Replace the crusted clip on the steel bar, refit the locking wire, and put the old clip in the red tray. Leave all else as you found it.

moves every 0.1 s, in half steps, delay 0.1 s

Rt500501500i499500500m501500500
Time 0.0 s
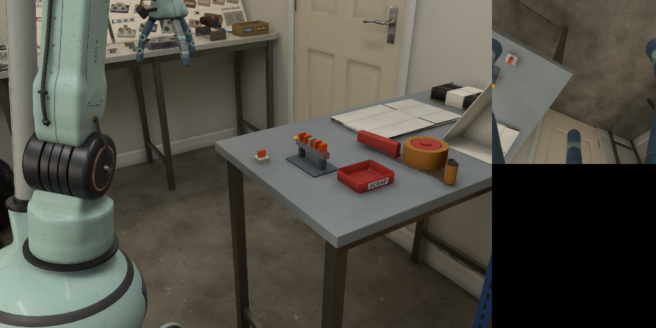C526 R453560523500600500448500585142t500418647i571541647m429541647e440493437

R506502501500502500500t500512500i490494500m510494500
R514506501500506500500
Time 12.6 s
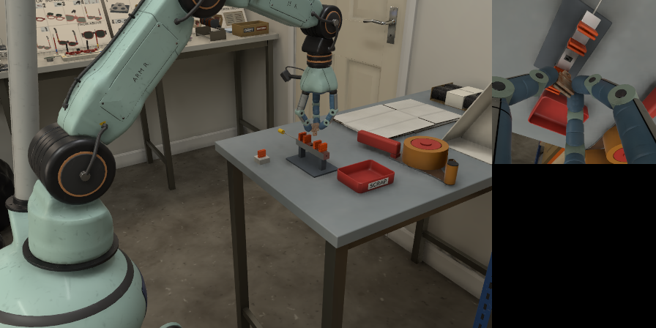C526 R543603510500600501587499549012t500473647i505503646m492506646e477517458

R568482442t500502498i509506500m497495501
R578494433t500504498i504503501m498494501
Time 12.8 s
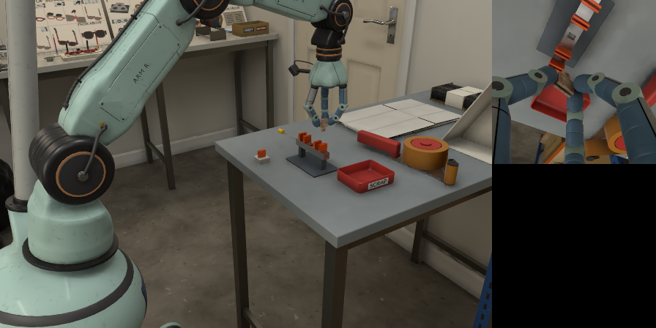C526 R549599505500600500587500549017t500472647i509505646m490506647e479518457

R580502432t500505498i499500501m500493499
R576516437t500506498i496498501m504494497
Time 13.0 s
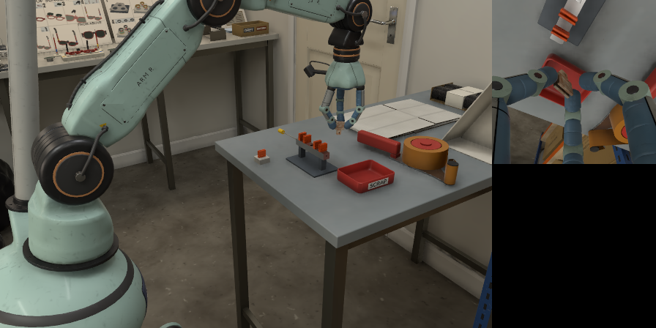C526 R558599497500600500587500549021t500473646i513507646m488505649e483521455

R567532445
R544554461
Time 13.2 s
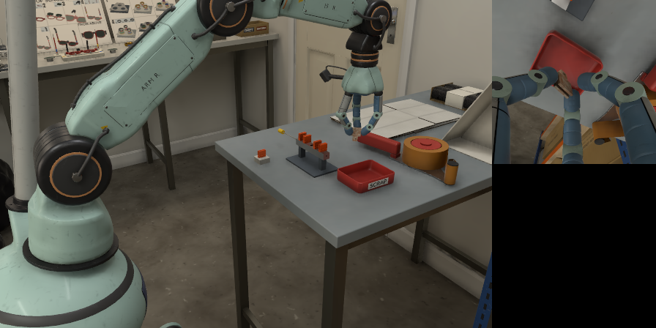C526 R566601491499600500587500549019t500473646i510506647m488505649e488525453

R524566478
R509556492t500501501m505500497
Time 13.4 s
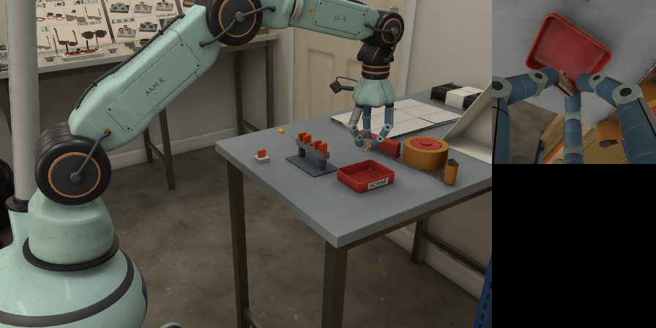C526 R570608487499600500587501549017t500473646i509505647m489505648e492529452

R502538499t500501502m507500496
R500518500t500502502m508499495
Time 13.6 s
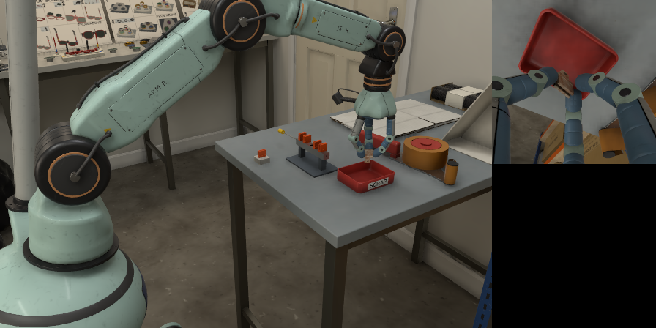C526 R571613486499600500587501549017t500473647i509505647m491506647e494531452

Rt500504501m506497495
R500500500t500505499m503495497
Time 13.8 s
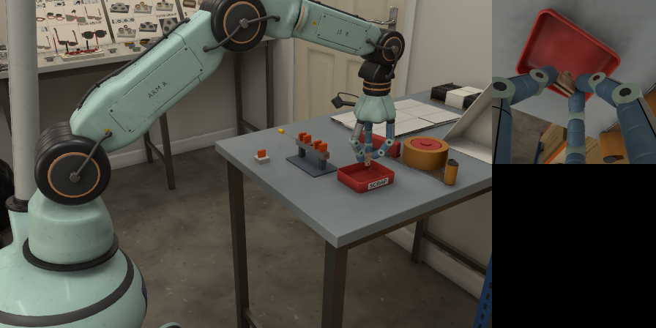C526 R571615486500600500587500549015t500472648i509505647m495507645e494532452

Rt500506496m499493499
R498502501
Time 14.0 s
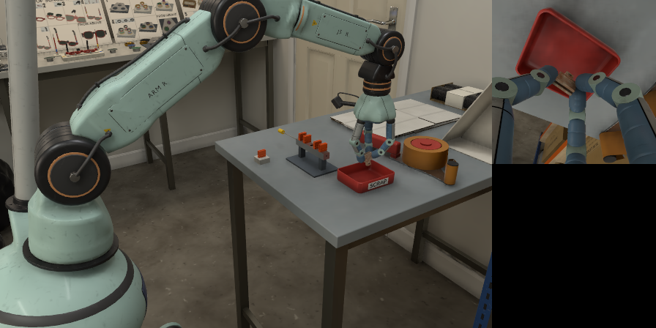C526 R571615486500600500587500549014t500473649i509505647m496507644e494532452

R498514501
R500526500t500501499m495497503
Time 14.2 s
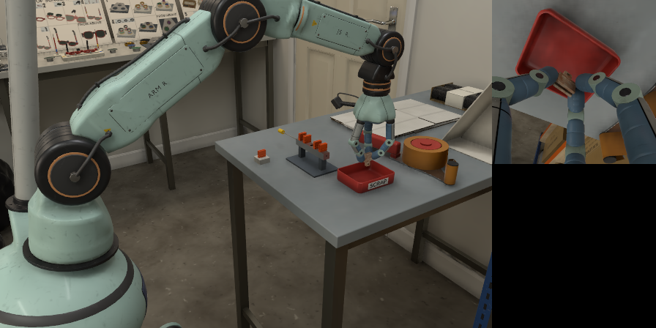C526 R571615487500600500587500549015t500473647i509505647m493506645e494532452

R500534500m494496504
R499536498t500502499m495494503
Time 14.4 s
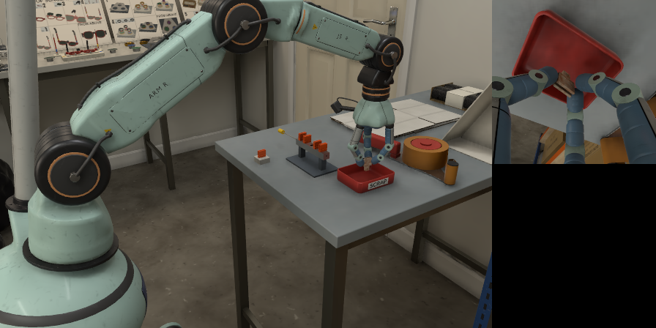C526 R571619487500600500587500549017t500473647i509505647m490506647e495532452

R499530498t500503499m499494501
R500520500t500505498m505494497
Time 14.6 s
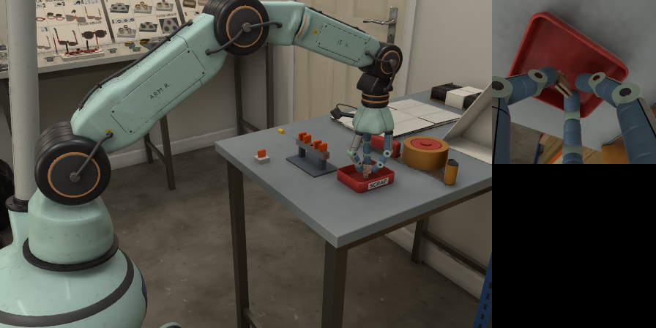C526 R571622486500600500587500549019t500473646i509505647m486504650e495533452

R500510500t500506499m507495496
hold
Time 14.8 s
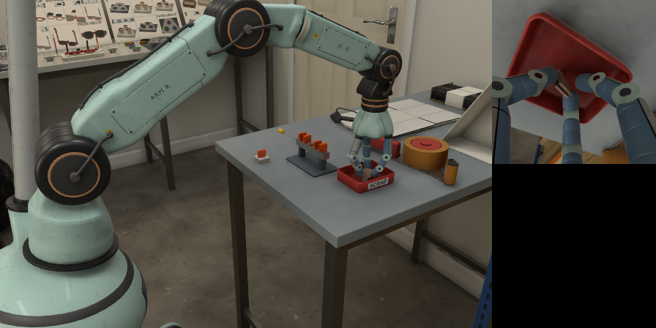C526 R571624486500600500587500549018t500473646i509505647m486504650e496534453

Rt500501501
Rt500501500
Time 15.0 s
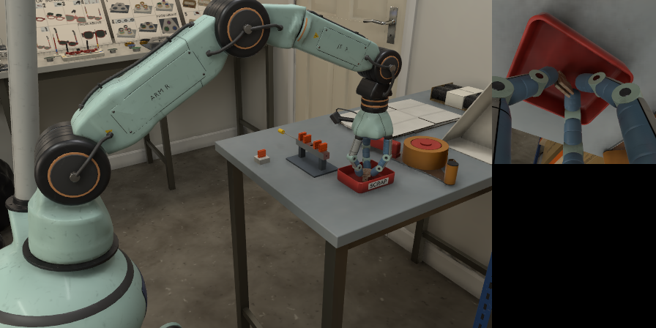C526 R571624486500600500587500549017t500473647i509505647m489505649e496534453

Rt500498500i502501500m502497498
Rt500492499i503501500m494507499
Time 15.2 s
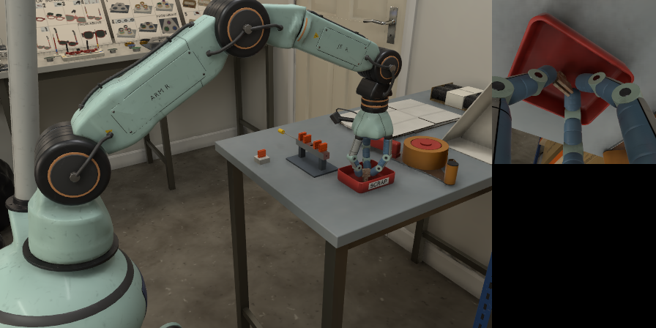C526 R571624486500600500587500549017t500471648i509505647m490504648e496534453

Rt500489498m494509499
Rt500490498m494509499
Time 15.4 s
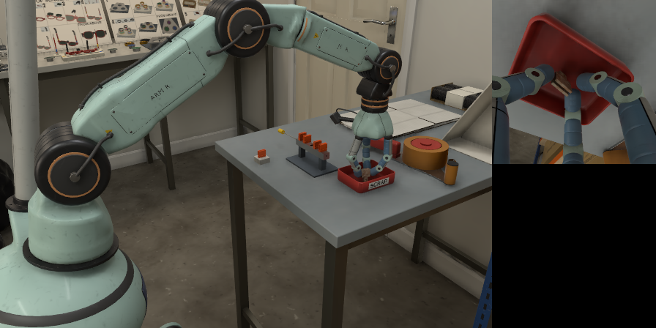C526 R571624486500600500587500549023t500467647i511506647m488506647e496534453

Rt500500499m500501500
Rt500505501m502496500
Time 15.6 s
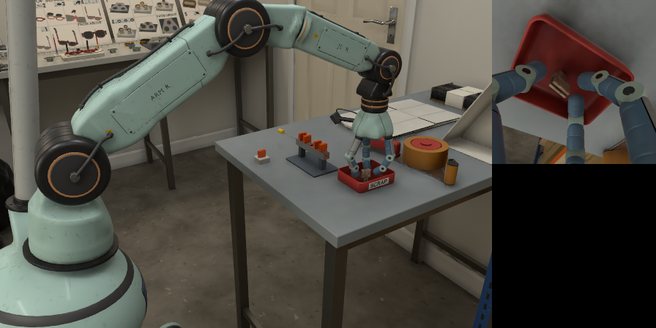C526 R571624486500600500587500549032t500460646i512506647m485512647e496534453

Rt500507501m503495500
hold
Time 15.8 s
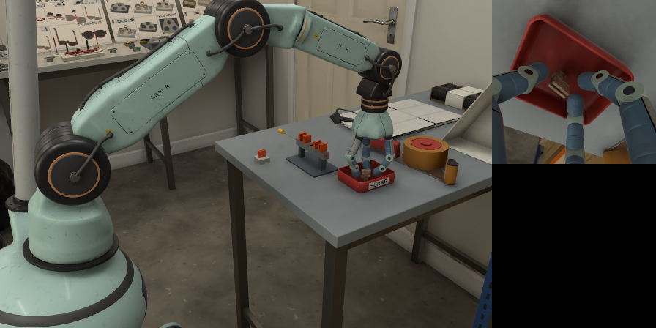C526 R571624486500600500587500549028t500465646i512506647m486509647e496534453

hold
Rt500501500m501499500
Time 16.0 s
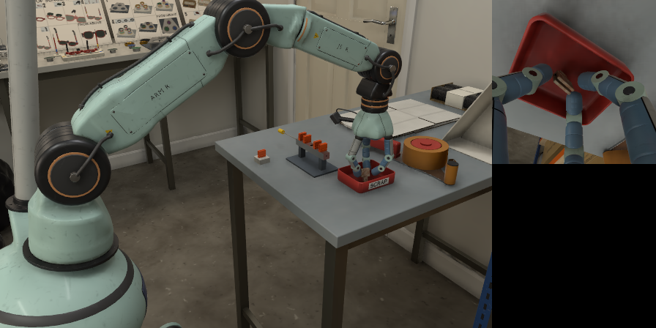C526 R571624486500600500587500549024t500467647i512506647m487507647e496534453

hold
hold
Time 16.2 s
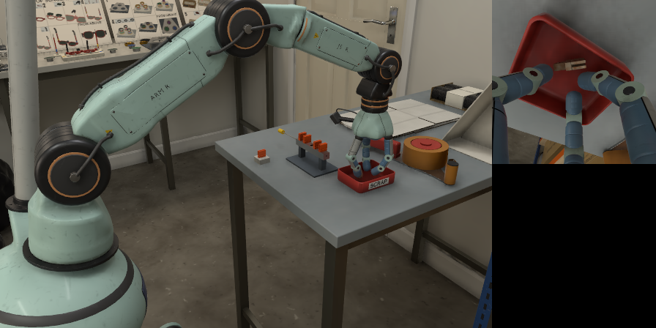C526 R571624486500600500587500549024t500468647i512506647m488507647e496534453

hold
hold
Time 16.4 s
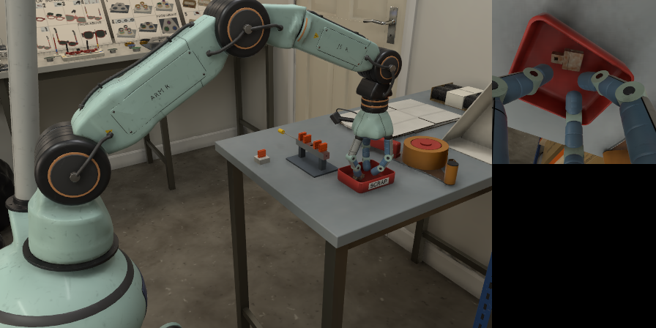C526 R571624486500600500587500549024t500468647i512506647m488507647e496534453

R500490500
R500478500
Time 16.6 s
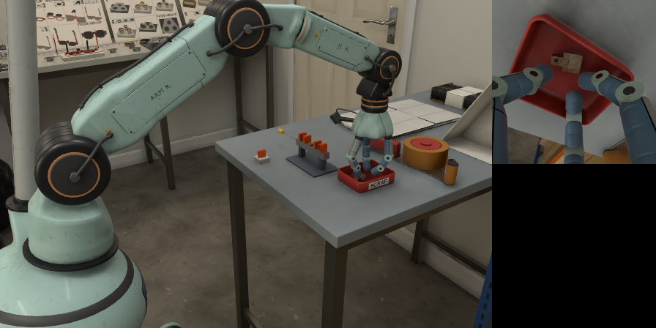C526 R571624486500600500587500549023t500468647i512506647m488507647e496534453

R500462500
R498452501
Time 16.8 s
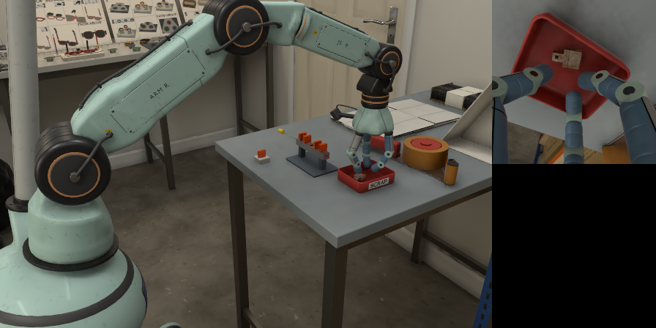C526 R571621486500600500587500549023t500468647i512506647m488507647e495533452

R488446507
R472444515
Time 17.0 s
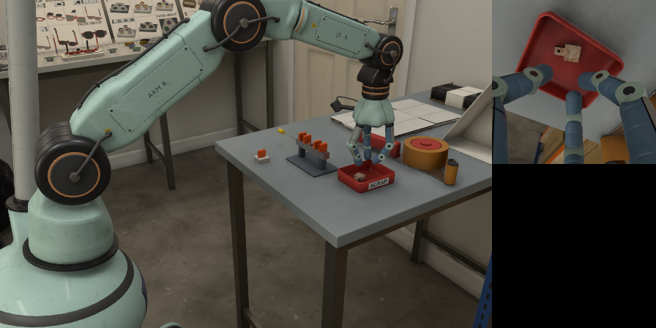C526 R571615487500600500587500549023t500468647i512506647m488507647e494532452

R445460529
R419478540
